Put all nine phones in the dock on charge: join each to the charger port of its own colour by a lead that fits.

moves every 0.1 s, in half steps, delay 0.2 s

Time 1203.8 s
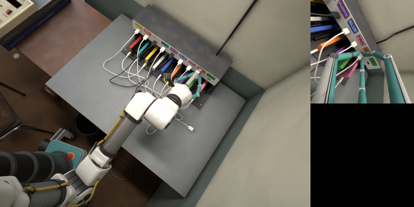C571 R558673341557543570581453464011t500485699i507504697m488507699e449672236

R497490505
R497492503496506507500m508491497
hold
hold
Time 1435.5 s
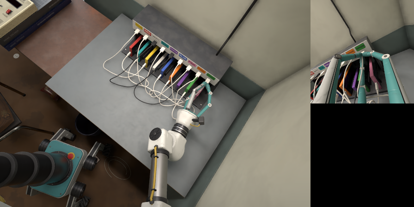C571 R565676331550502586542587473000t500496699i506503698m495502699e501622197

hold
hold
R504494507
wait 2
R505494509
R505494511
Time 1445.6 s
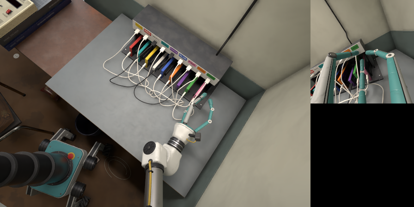C571 R565675316557501582540586470026t500480699i517510699m483510699e499616189

hold
hold
hold
hold
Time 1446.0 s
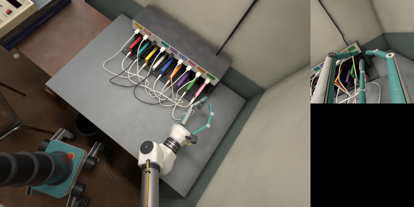C571 R565676313564502577538586467026t500480699i517510699m483510699e497618188

R498496494500506500500
R497496488500510500500
R495496483500516500500
R491498478500520500500
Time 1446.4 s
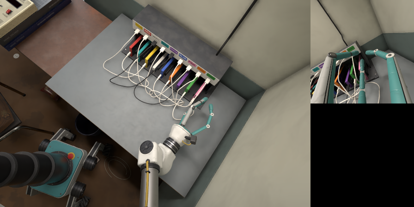C571 R565676312566502575537587466026t500480699i517510699m483510699e497618187

R490496474500524500500
R490496474500526500500
R491496478500522500500
R493498483500516500500
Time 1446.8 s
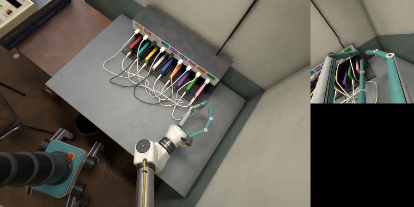C571 R565676307575502566532587462026t500480699i517510699m483510699e494620186

R495498489500510500500
Re503500503
hold
hold
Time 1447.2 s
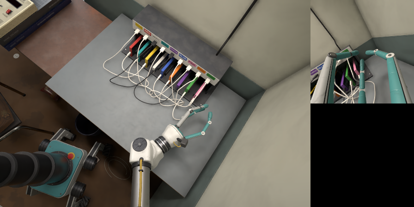C571 R564676305579502561529587459026t500480699i517510699m483510699e493622186

hold
hold
hold
hold
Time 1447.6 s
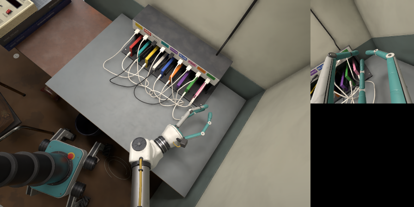C571 R564676305580502561529587459026t500480699i517510699m483510699e494622186

hold
hold
hold
hold
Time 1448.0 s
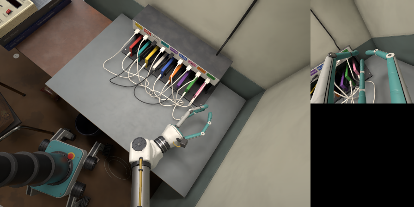C571 R564676305580502561529587459026t500480699i517510699m483510699e494622186

hold
hold
hold
hold
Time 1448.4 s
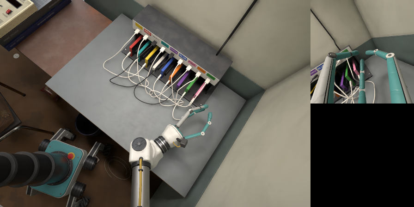C571 R564676305580502561529587459026t500480699i517510699m483510699e494622186

done
